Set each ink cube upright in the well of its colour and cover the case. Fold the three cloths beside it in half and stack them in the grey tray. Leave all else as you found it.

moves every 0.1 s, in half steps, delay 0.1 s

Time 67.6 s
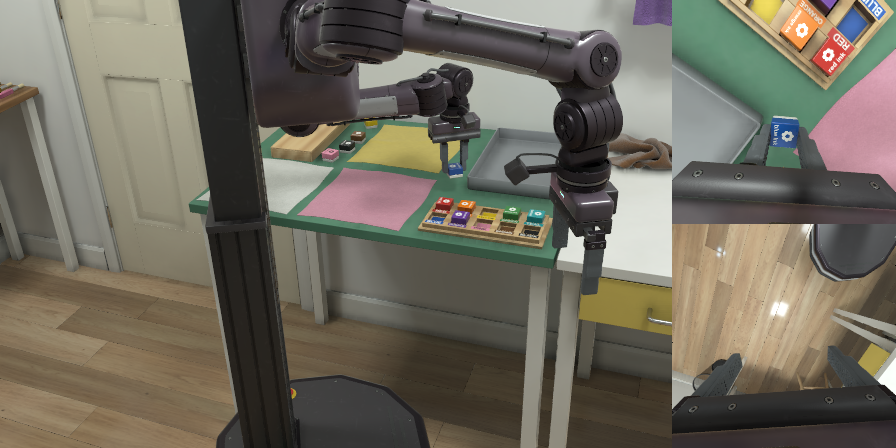C530 R575655478500600500492500600110e506560466 L555705659500600500400500491032e468659657

L469500425500534500500
L469500425499534498500
L469498425497534499500
L471498428498532501500
L473500434500530500500
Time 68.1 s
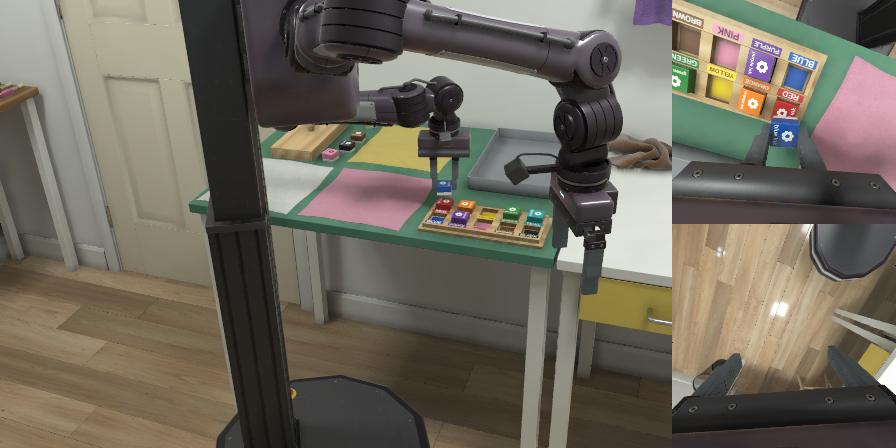C530 R575655478500600500492500600110e506560466 L548704640500600500402500520032e463657660

L477502444500526500500
L480506453498522501500
L486514471498514501500
L493522485499506498500
L497520495499502498500
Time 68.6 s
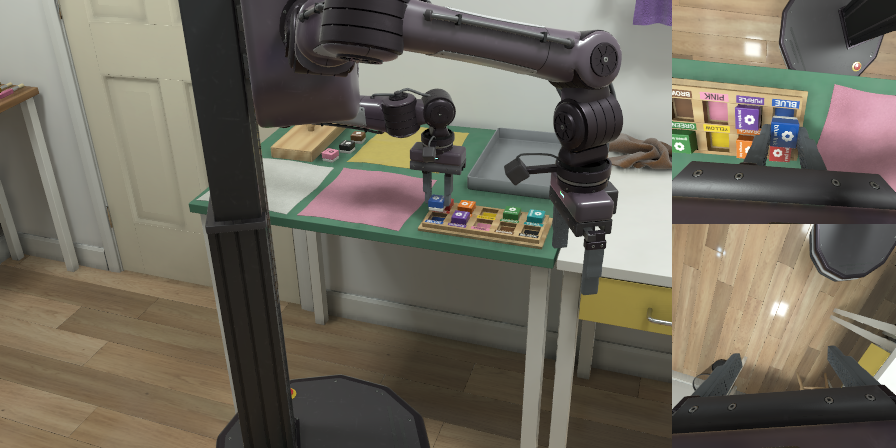C530 R575655478500600500492500600110e506560466 L543708627500600500408500539032e462656663

L497514499
L498508501
hold
hold
hold
L499502503
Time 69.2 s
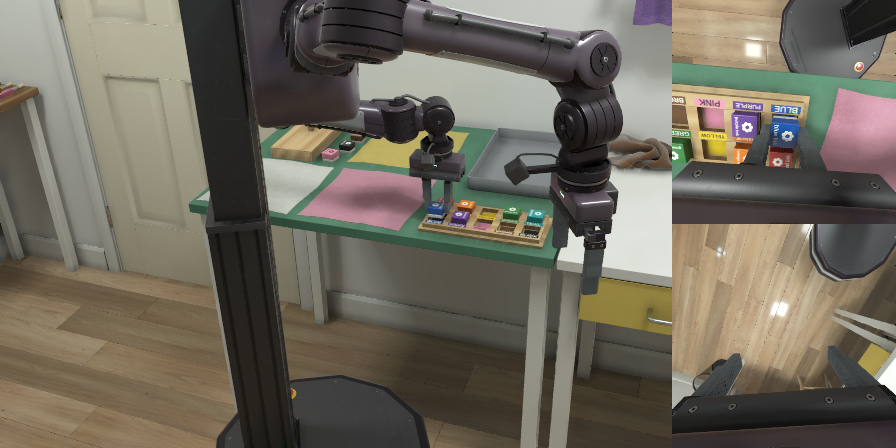C530 R575655478500600500492500600110e506560466 L543710626500600499408501540032e462656661

L500506504
L499508503501500502500
L497508502
L497506502
L498506501
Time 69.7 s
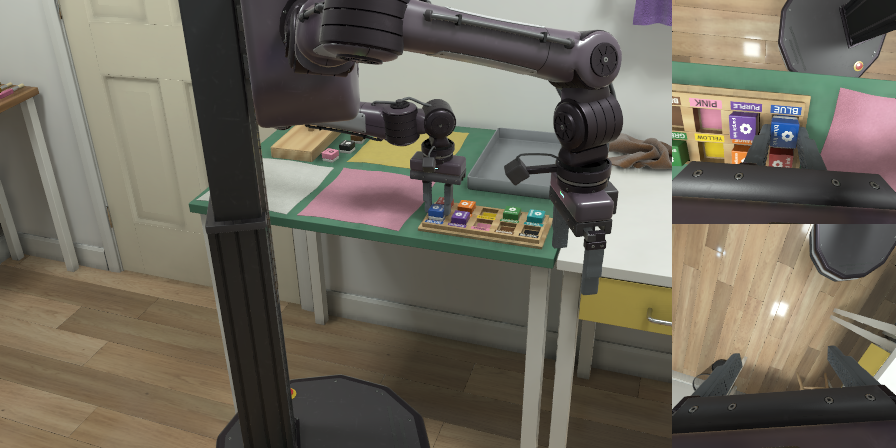C530 R575655478500600500492500600110e506560466 L543712627499600500408499540032e462656661

L498508501
L498508501
hold
hold
hold
L499500503499500498510
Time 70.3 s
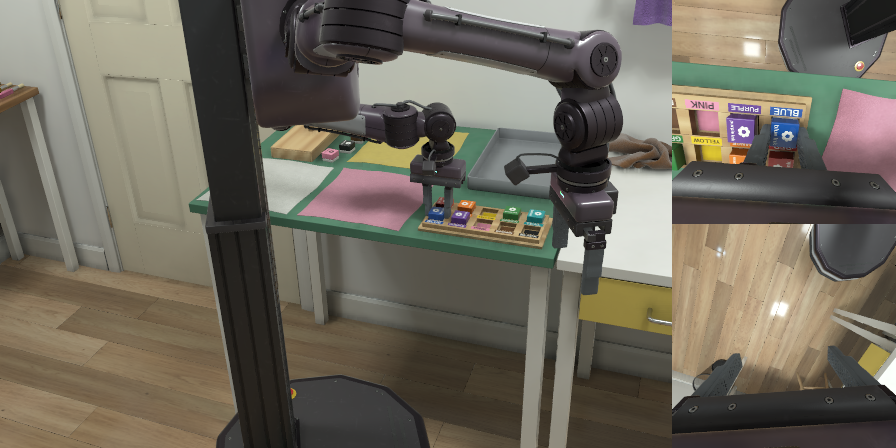C530 R575655478500600500492500600110e506560466 L543713626500600500408500540032e462656660

L499500503499500498507
hold
hold
hold
hold
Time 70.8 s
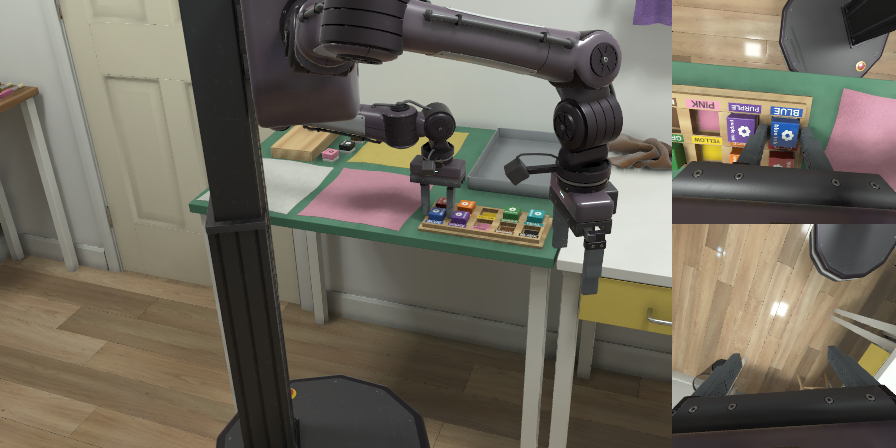C530 R575655478500600500492500600110e506560466 L544714627500600500408500540042e461656659

hold
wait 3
L498490501
L497480502
L497472502
L496470505501498502500
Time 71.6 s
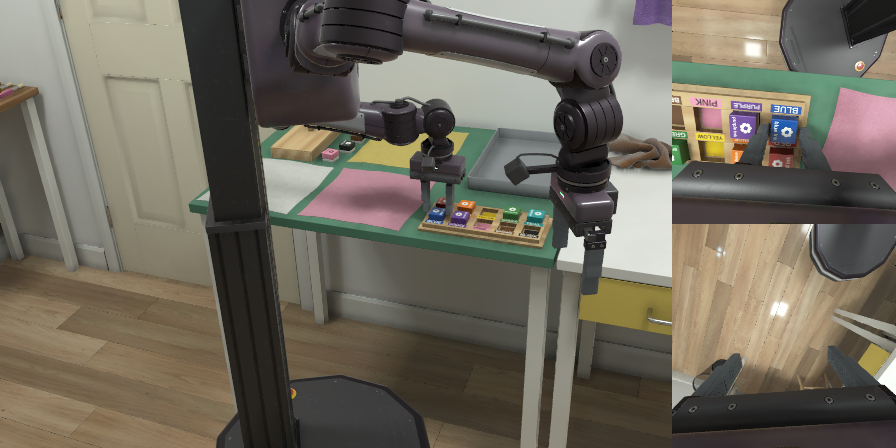C530 R575655478500600500492500600110e506560466 L543710627500600500408500540039e462656662

L493474516501494502500
L489478531500490500500
L481486552500482500500
L477494569500476500500
L473498578500472500500
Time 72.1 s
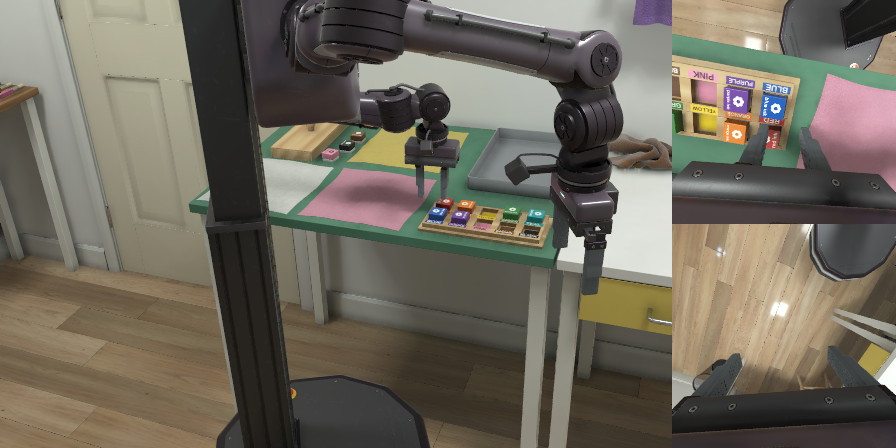C530 R575655478500600500492500600110e506560466 L540705637500600500404500527039e456654664

L470500585502470499500
L470500587502470499500
L472498586500470500507
L472498586500470500500
L473498588502468499500
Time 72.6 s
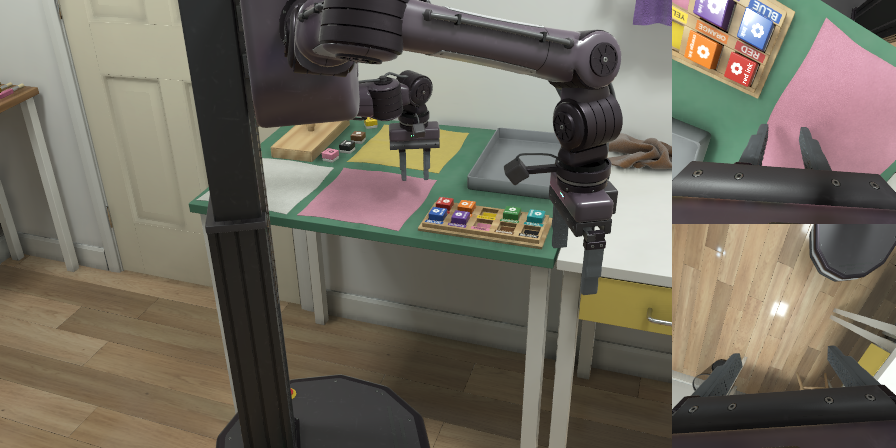C530 R575655478500600500492500600110e506560466 L532705660500600500400500498039e446651652

L473498588503470501500
L470500587501470502500
L465500583500470500500
L457500579500468500500
L448500571500468500500
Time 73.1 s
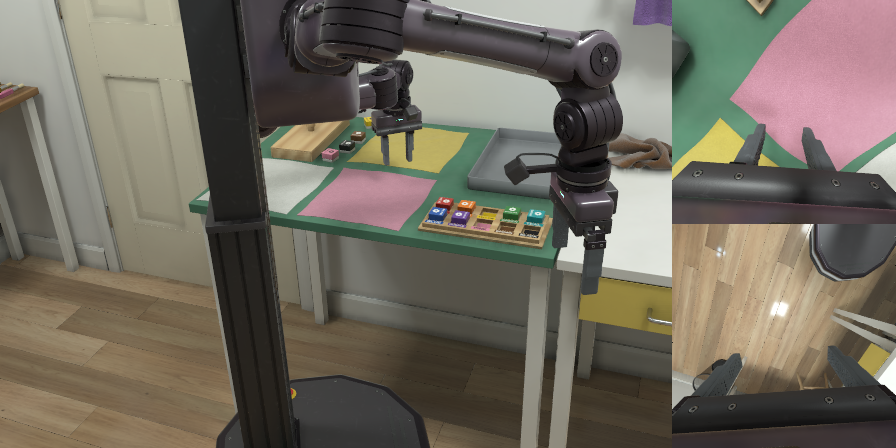C530 R575655478500600500492500600110e506560466 L524704681500600500404500472046e448652641

L439500564502468499500
L433500563503468501500e513504483
L432500561501468502500e512506504
L432500564500468500500e519508507
L433500563500468500500
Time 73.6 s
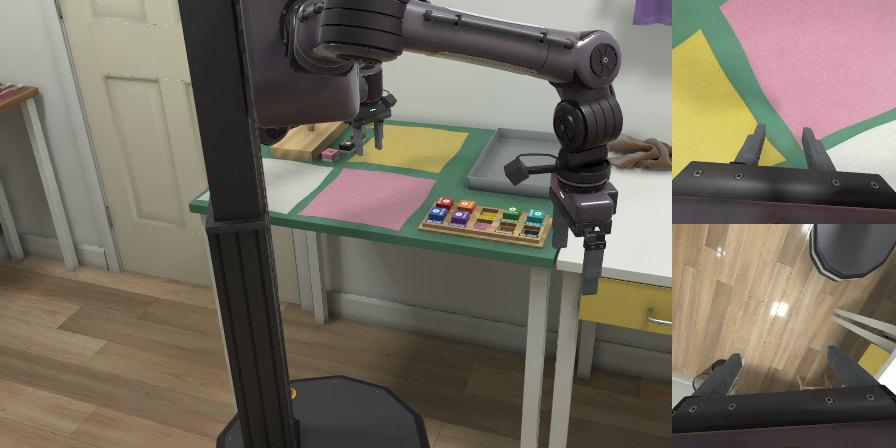C530 R574655478500600500492500600110e506559466 L505704700500600500419500441046e455654634

L432500561500468500500
L432500561501470502500
L437500558501472502500
L443500552500472500500
L456506542500478500500
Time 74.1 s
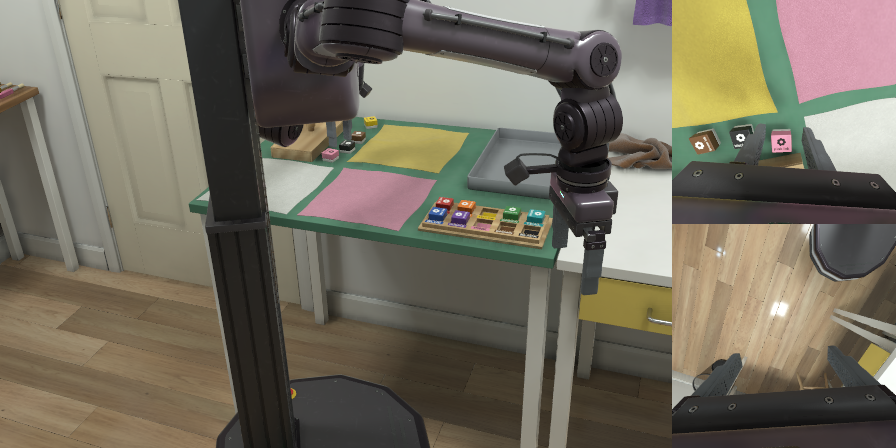C530 R575655478500600500492500600110e506560466 L487704716500600500439500421046e461657638

L467516530500486500500
L480522517501492502500
L491524508
L497516502
L498506501
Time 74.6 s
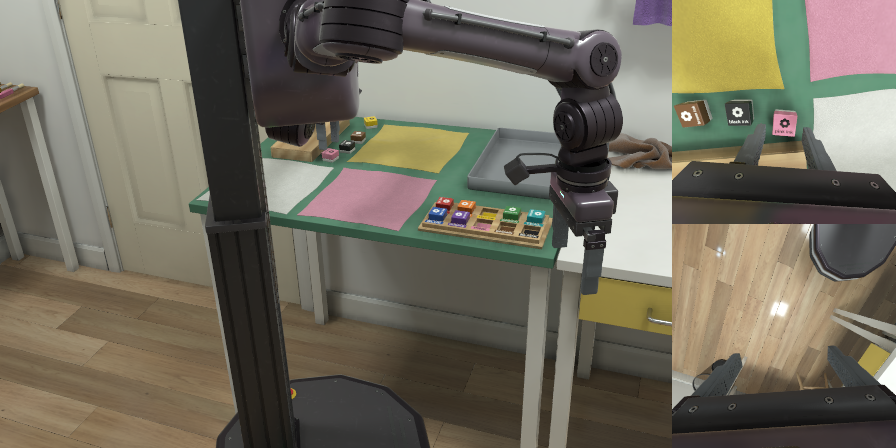C530 R575655478500600500492500600110e506560466 L483709720499600500445500417046e466658640

hold
hold
L498508501
L498516501501498497500
L498524501
L498528501
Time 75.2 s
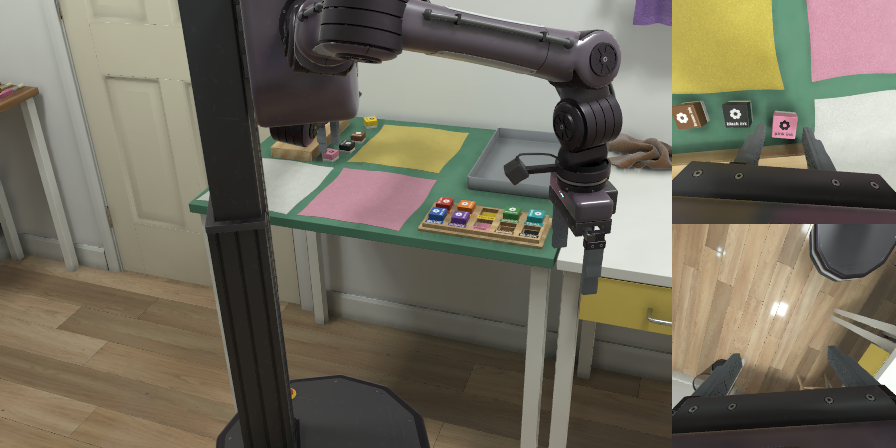C530 R574655478500600500492500600110e506559466 L482711720500600501446501416046e472659639

L498524501
L498516501
L497508502
hold
L498500501
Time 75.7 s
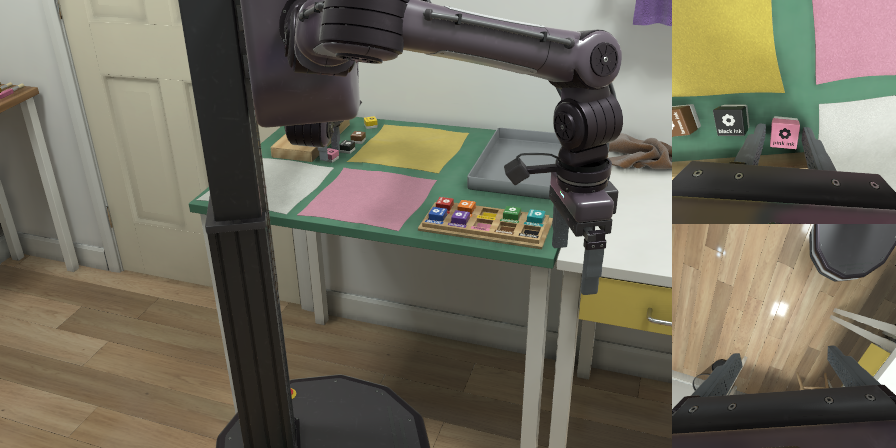C530 R575655478500600500492500600110e506559466 L482716720501600501446501416046e476660638

hold
L498500501500500500495
hold
hold
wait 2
L498500501500500500495
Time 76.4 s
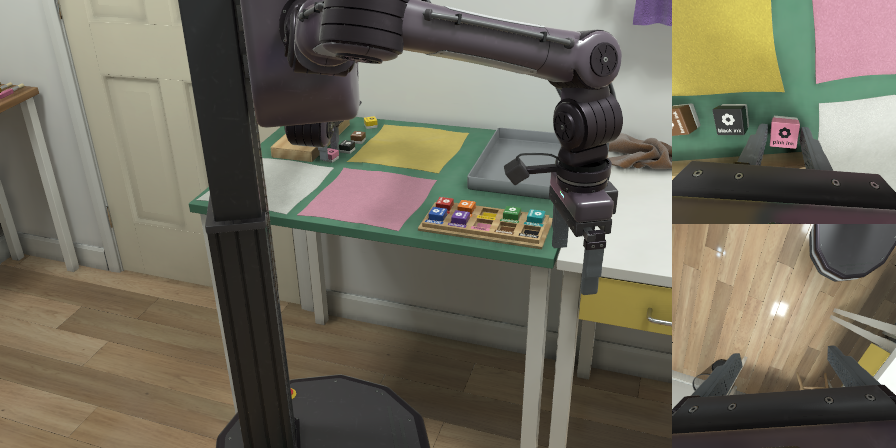C530 R575655478500600500492500600110e506560466 L482716720500600501446501416041e476660638

hold
L498502501499500498495
hold
L498502501498500501495
hold
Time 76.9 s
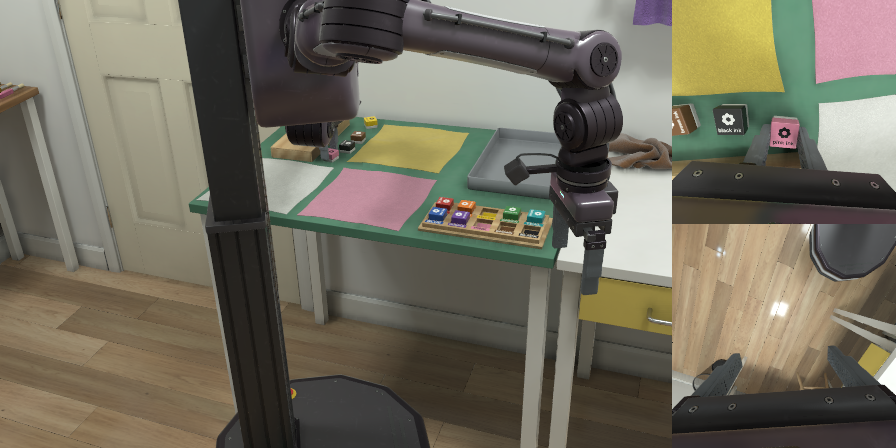C530 R575655478500600500492500600110e506559466 L482716720501600500446501416033e477660638

L498502501500500500500
hold
hold
L498492501
L498482501
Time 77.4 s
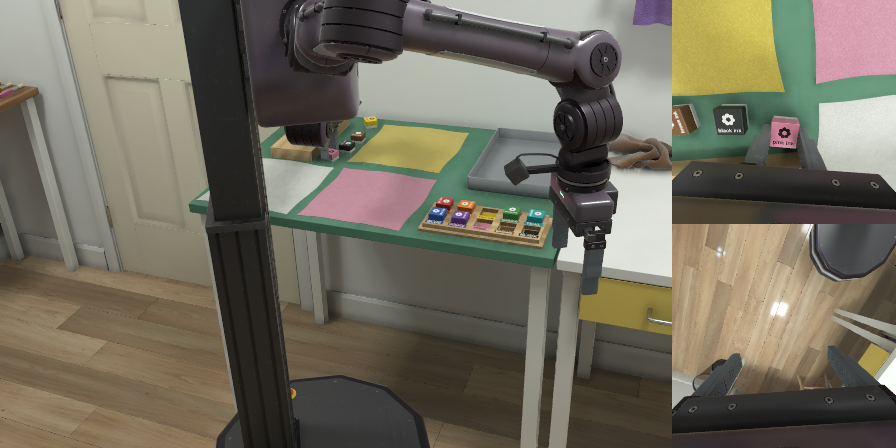C530 R575655478500600500492500600110e506560466 L482716720500600500446500416032e476660638

L499472503
L500468500
L502464496500504500500
L511464491500506500500
L529474475497514499500
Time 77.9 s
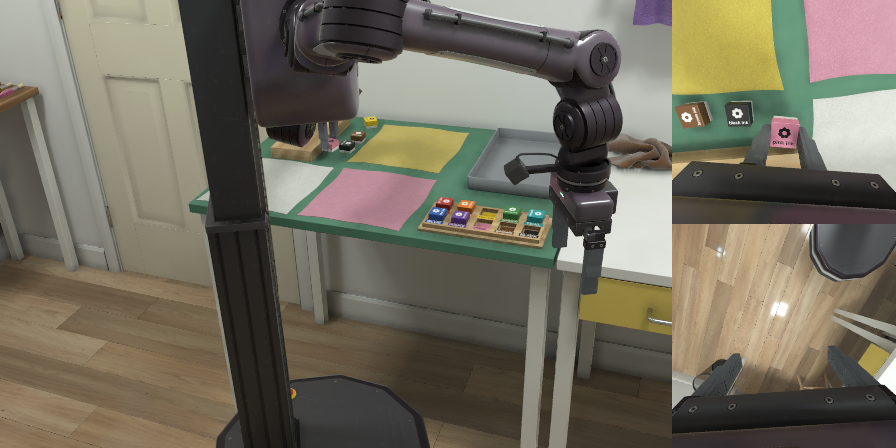C530 R574655478500600500492500600110e506559466 L484706719500600501444500417032e464658639

L546488460497522499500
L557498448500528500500e473490479
L563500442500530500500
L564500441499532498500
L563500442499532498500
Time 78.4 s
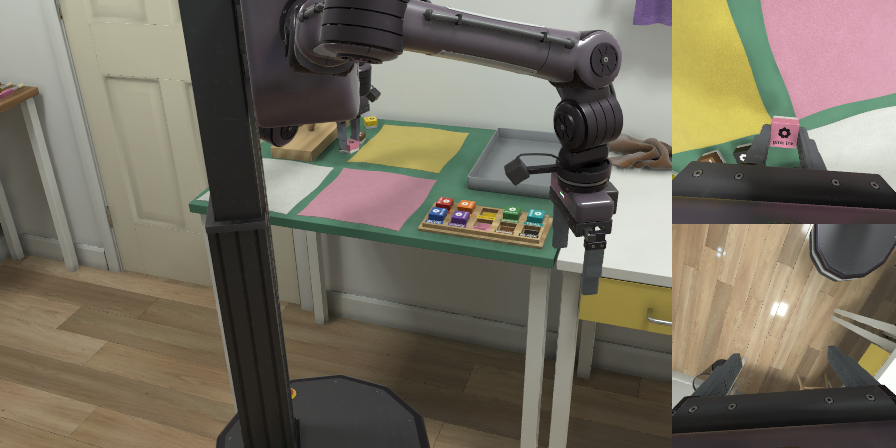C530 R575655478500600500492500600110e506560466 L500705705499600500424500435032e456655635

L565500442499532498500
L565500442499532498500
L565500442499532498500
L564498441499530498500
L561498438500530500500
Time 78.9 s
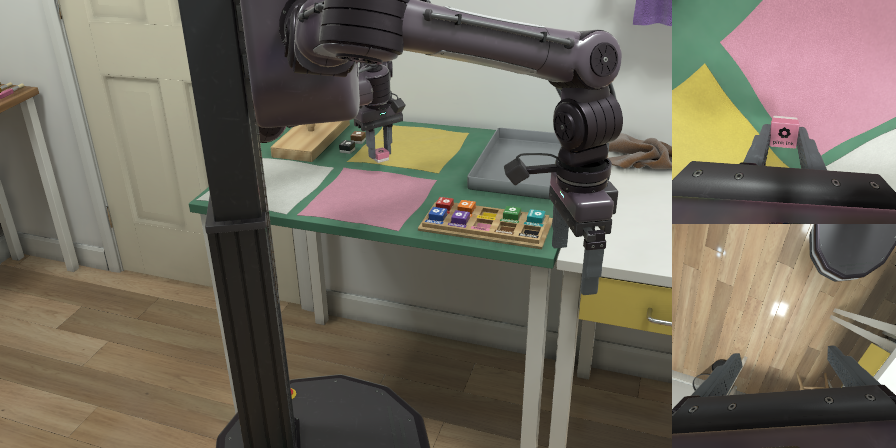C530 R575655478500600500492500600110e506560466 L517705690500600500409500458032e451653637

L558500438500530500500
L553500434499526498500
L550500429499524498500
L546498426499524498500
L546498426499524498500
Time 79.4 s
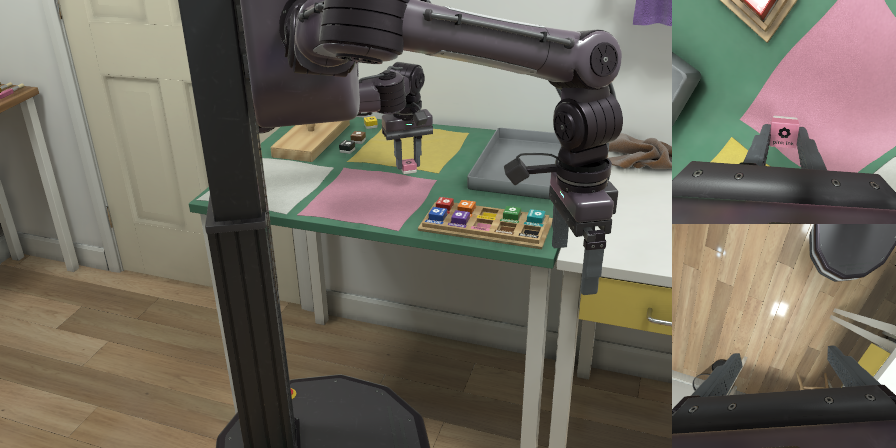C530 R575655478500600500492500600110e506560466 L532705671500600501401500483032e449653650

L546500426497522499500
L546500426497522499500
L548498425499522498500
L546498426500522500500
L546498426500524500500
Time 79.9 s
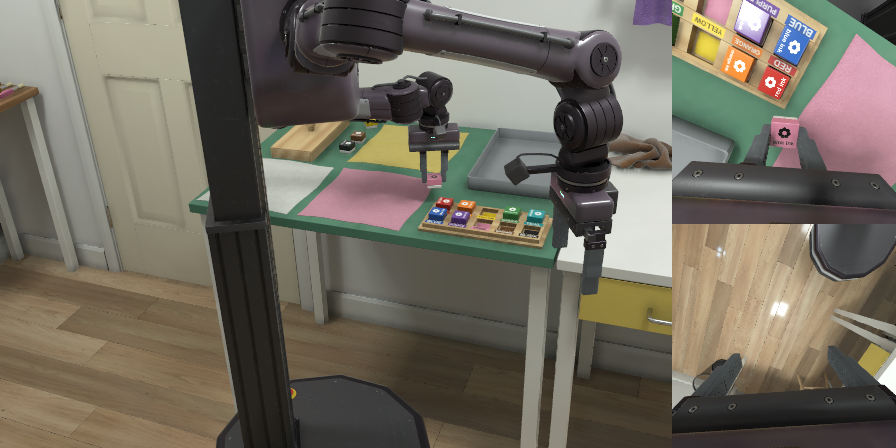C530 R575655478500600500492500600110e506560466 L546705648500600501400500507032e461656662

L546498426499524498500
L545498425497522499500
L545498425497522499500
L545498429499522498500
L541500434499520498500
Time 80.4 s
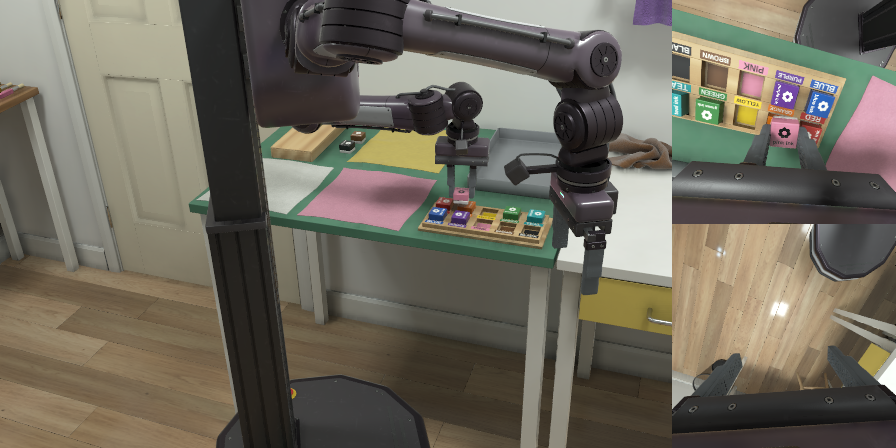C530 R575655478500600500492500600110e506560466 L560705627500600500404500529032e478659659

L535502443499518498500
L528504454497514499500
L517512470498510501500
L506520487
L501520497
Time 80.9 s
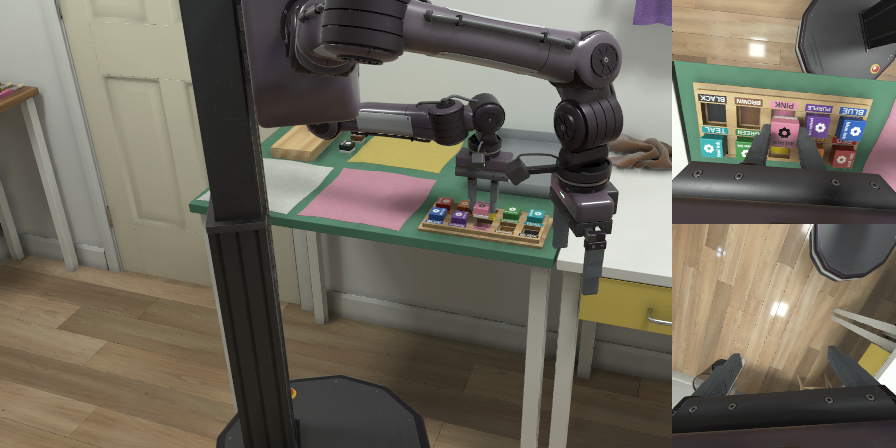C530 R575655478500600500492500600110e506560466 L566707616499600500408500539032e486660653

L498516501499500498500
hold
hold
hold
hold
L499502503
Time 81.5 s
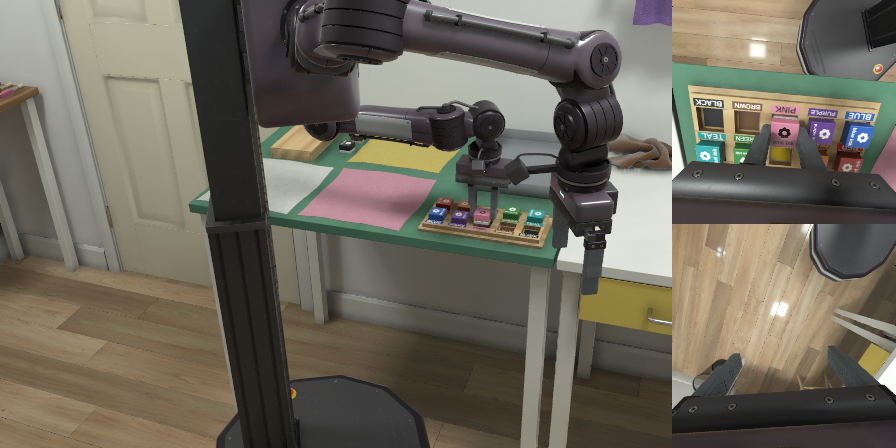C530 R575655478500600500492500600110e506560466 L567710616500600500408500539032e485660651

L500506504502502499500
L499506503
L499506503500500500500
L498508501
L498508501
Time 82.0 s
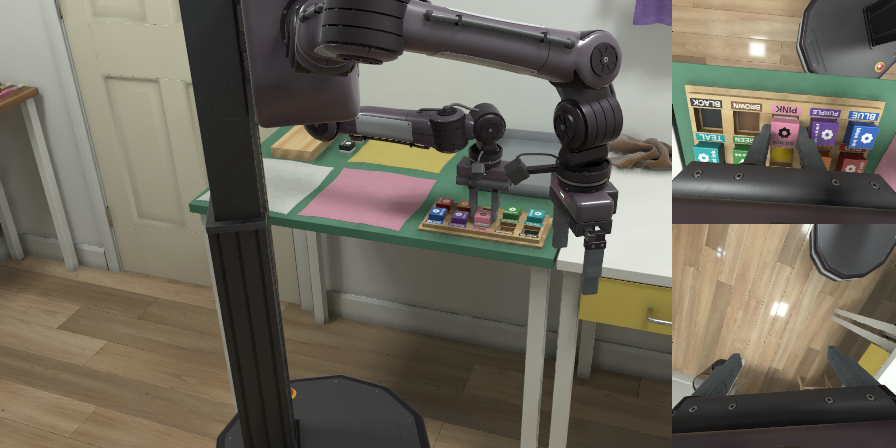C530 R575655478500600500492500600110e506560466 L567712616500600500408500540032e485660650

L498508501
L498506501
hold
L497500502
hold
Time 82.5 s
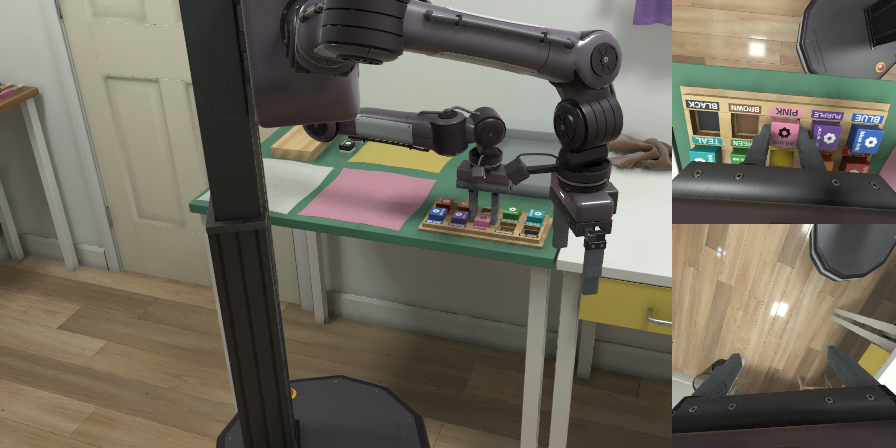C530 R575655478500600500492500600110e506560466 L567714616500600500408500540032e485660650

hold
L499500503500500500510
L498500501500500500507
L498498501
L498498501
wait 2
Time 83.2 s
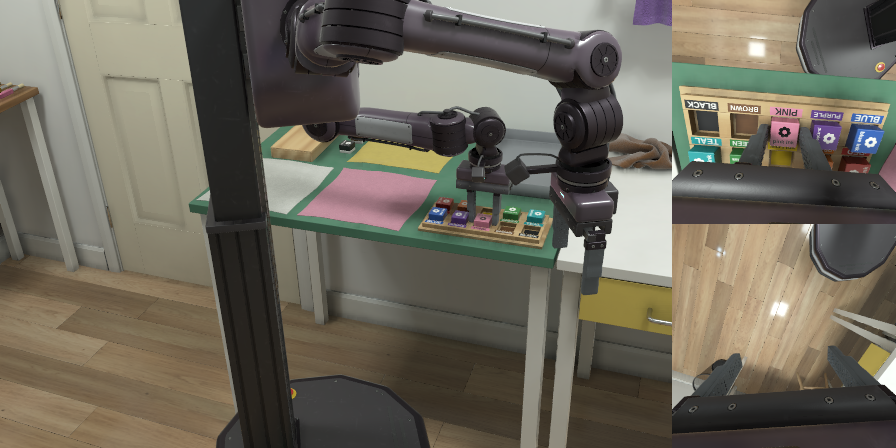C530 R575655478500600500492500600110e506560466 L567714616500600500408500540039e485660650

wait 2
L498490501
L498480501
L498472504
L496470505500498500500
L491472515500496500500
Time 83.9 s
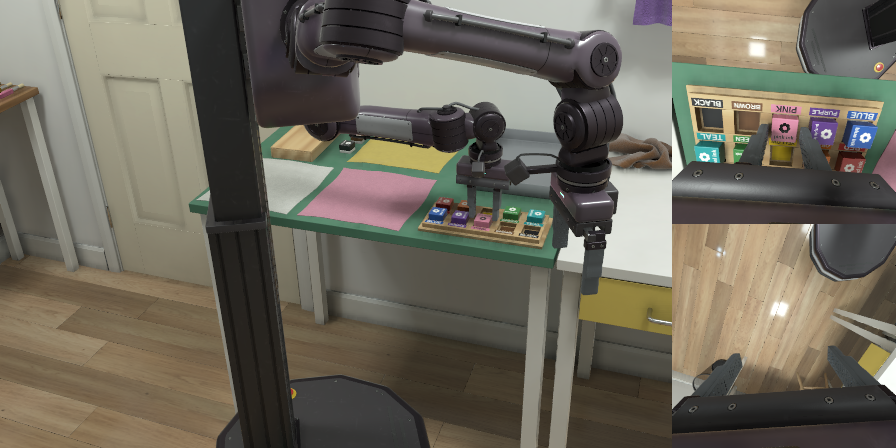C530 R575655478500600500492500600110e506560466 L567709617500600500408500540039e486660652

L483478530498492501500
L474488549498486501500
L467494563500480500500
L461498574500476500500
L460500579500476500500
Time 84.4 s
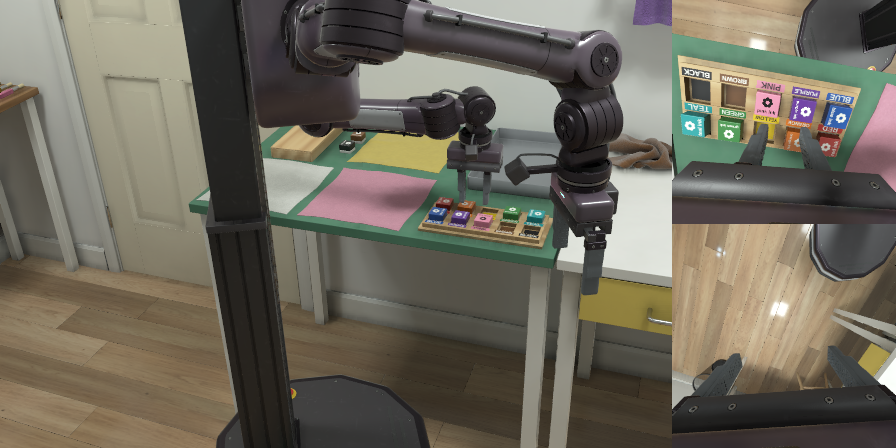C530 R575655478500600500492500600110e506560466 L561705628500600500404500528039e477659659

L458500580500476500500
L457498581502474499500
L458498583502474499500
L459500582501476502507
L458500580501476502500
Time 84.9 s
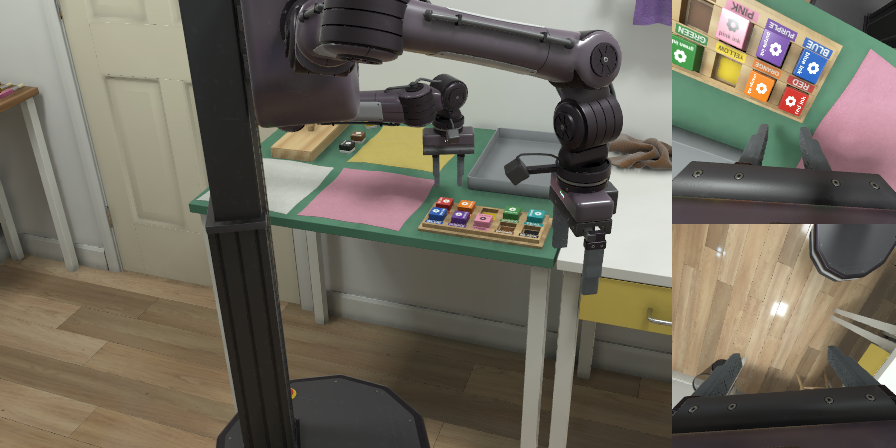C530 R575655478500600500492500600110e506560466 L550705648501600500400501506039e464657660

L458500580500476500500
L458500580500474500500
L458498580500474500500
L458498580500476500500e488498481
L457500581501476502500e497500483
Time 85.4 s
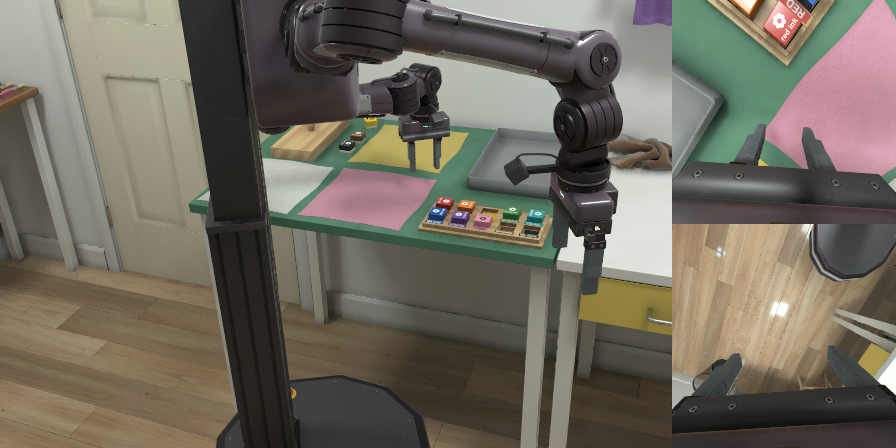C530 R575655478500600500492500600110e506560466 L539705670500600499402500482046e455655652

L456500580501474502500e499500479
L452500577502472499500e503502479
L448500575502470499500e507502481
L444500573501468502500e511504484
L444500573501468502500e514504489
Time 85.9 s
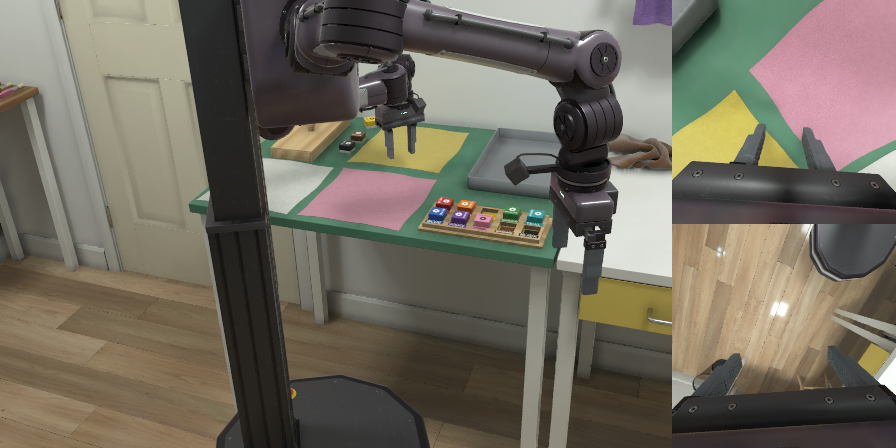C530 R575655478500600500492500600110e506560466 L526705692501600500410500457046e456656646

L444500573500468500500e518506498
L444502573500468500500
L445502570500468500500
L443500571501468502500
L443500571501468502500
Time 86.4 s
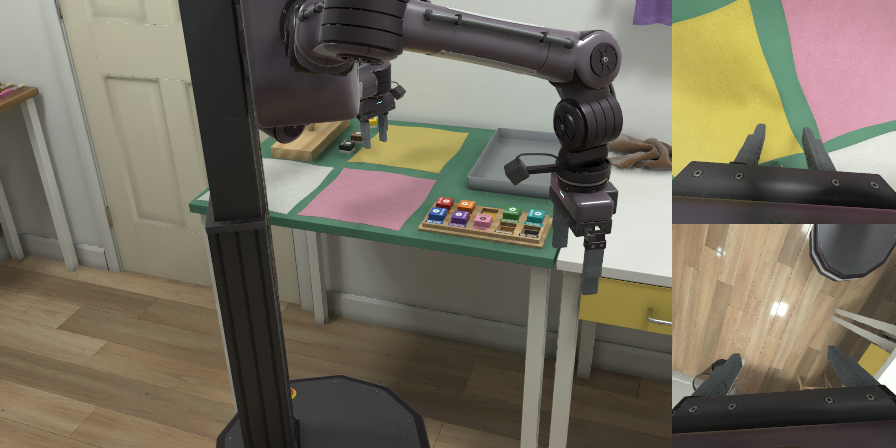C530 R575655478500600500492500600110e506560466 L509705713500600499429500429046e462658646

L447500569500470500500
L451500564500472500500
L457502555501476502500
L466508543501482502500
L478516528502488499500
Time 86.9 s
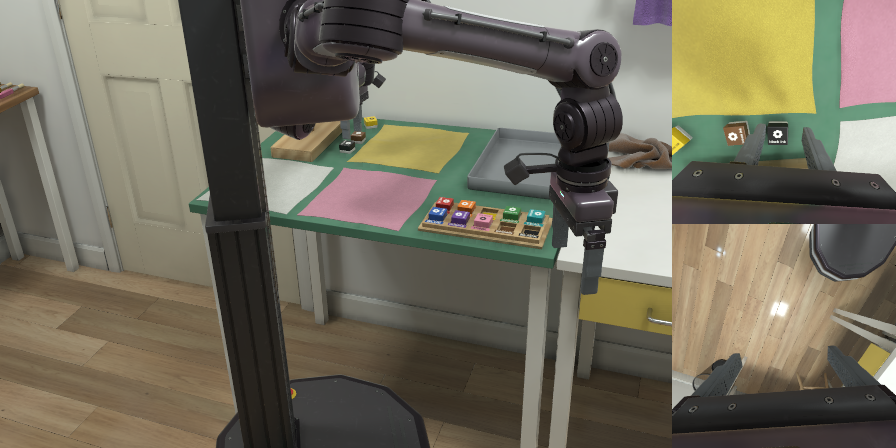C530 R575655478500600500492500600110e506560466 L496705730500600499450499413046e468659653

L488522515502494499500
L493520504
L496514500
L498506501
hold
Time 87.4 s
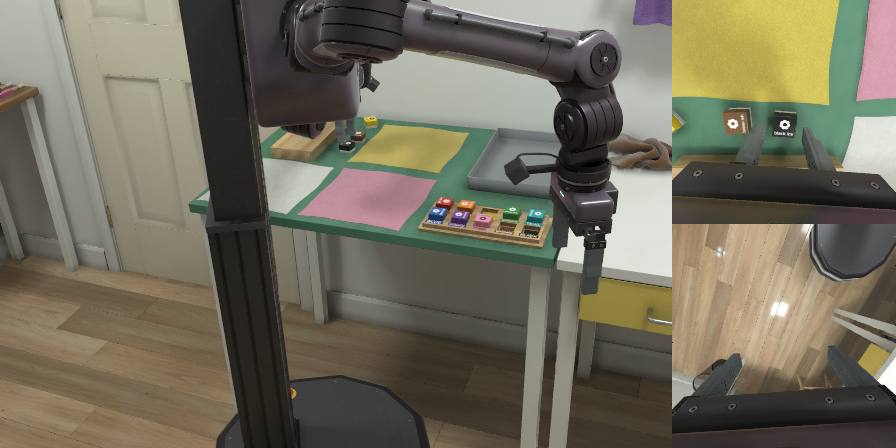C530 R575655478500600500492500600110e506560466 L494710732500600500453500411046e473660652

hold
L498508501
L498516501
L499524498
L500526500500498500500
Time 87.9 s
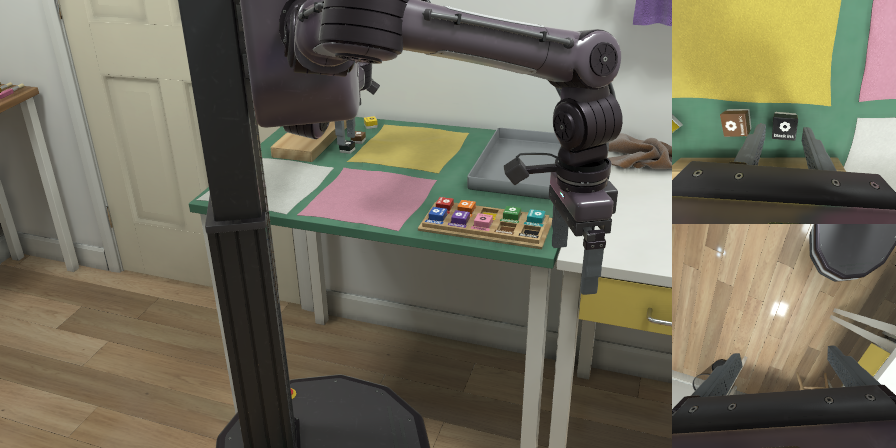C530 R575655478500600500492500600110e506560466 L494712732500600500453500412046e476660651

L497520499
L498510501
hold
L498502501
hold
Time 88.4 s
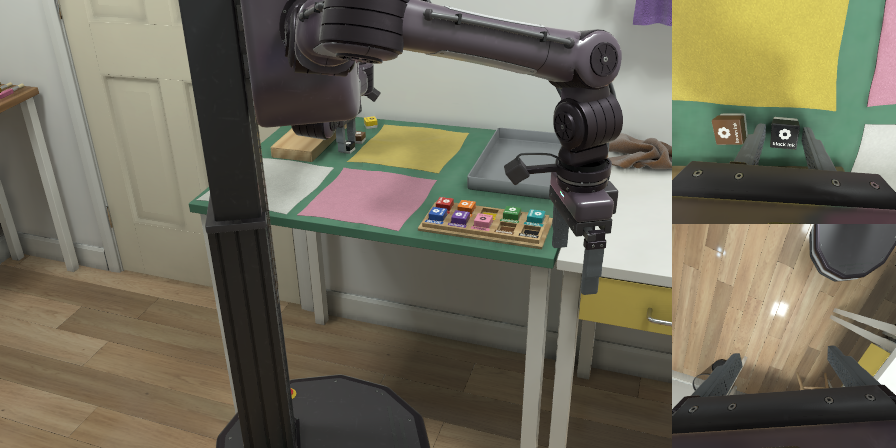C530 R575655478500600500492500600110e506560466 L494716732500600500454500411046e479660651

hold
L498500501500500500495
hold
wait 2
L498500501500500500495
hold
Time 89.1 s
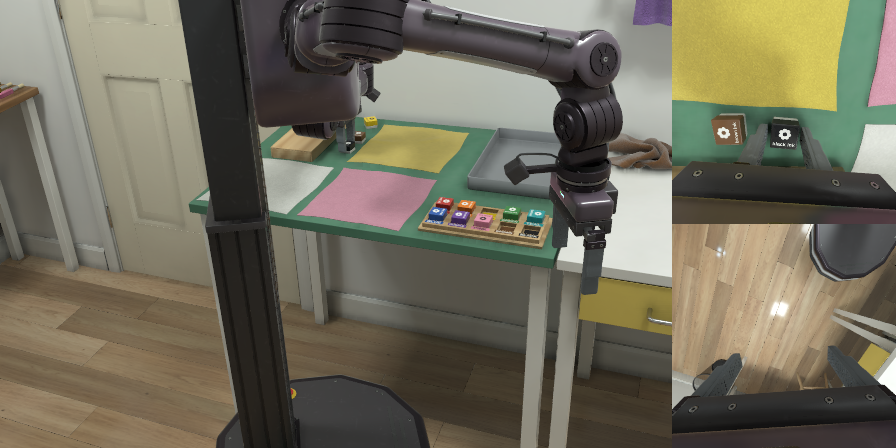C530 R575655478500600500492500600110e506560466 L494716732500600500454500411036e479660651

L498500501500500500495
hold
L498500501500500500495
hold
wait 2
L498490501
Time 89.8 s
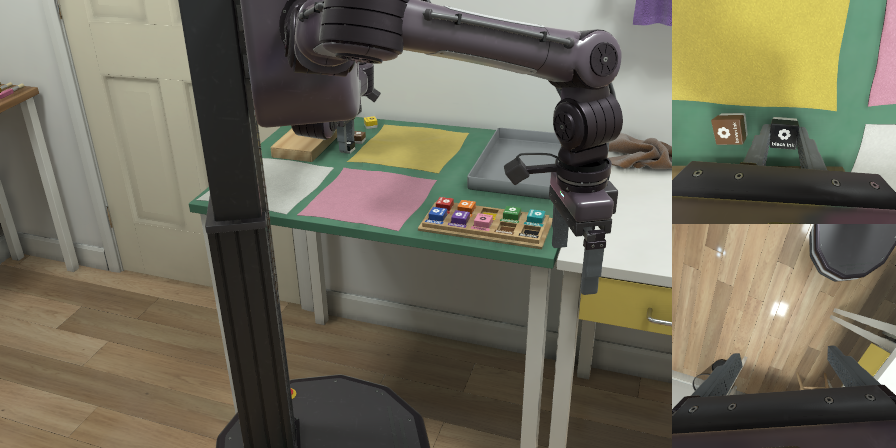C530 R575655478500600500492500600110e506560466 L494716732500600500454500411032e479660651

L498480501
L497472499
L499468498499502498500
L502464496
L508462490500506500500
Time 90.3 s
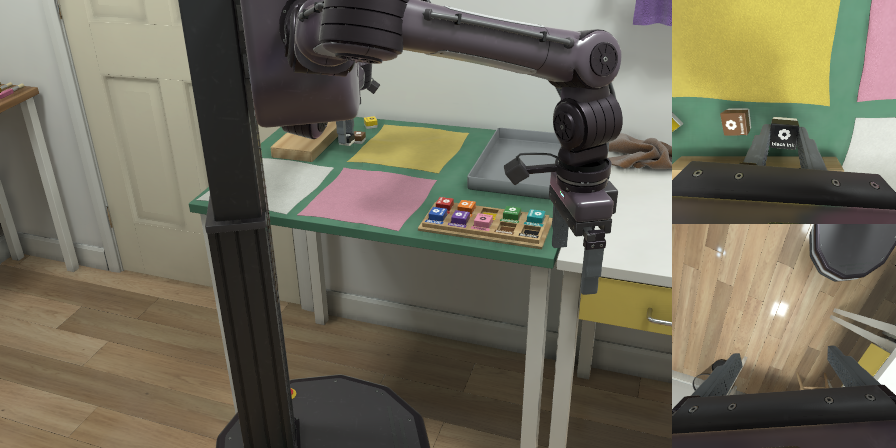C530 R575655478500600500492500600110e506560466 L494708732500600500453500412032e471659653

L521474470500514500500
L536488452499522498500
L546496438499528498500
L552498432500532500500
L553500431500532500500
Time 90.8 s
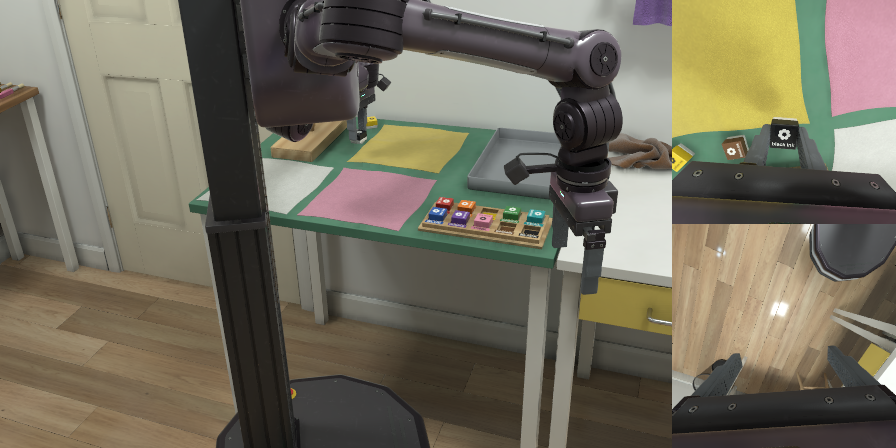C530 R575655478500600500492500600110e506560466 L503704720500600500438500422032e465658648

L553500431497532499500e474492488
L553500431499532498500e476492496
L553500431499532498500e477494498
L553500431500532500500e481494503
L553500431500532500500
